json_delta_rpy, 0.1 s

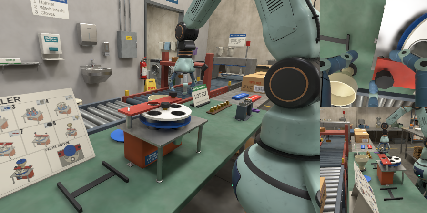R 358 -228 244, 0 0 -100, 57 82 0, 68, tips 0 -39 147, 34 19 147, -42 24 148. Base. Camera 101 548 426, 41 -86 -30, -90 -44 2

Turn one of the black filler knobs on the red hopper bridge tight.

{"arm": {"grip": 0.41, "middle": {"middle_x": 2.0, "middle_y": -0.2, "middle_z": -0.2}}}
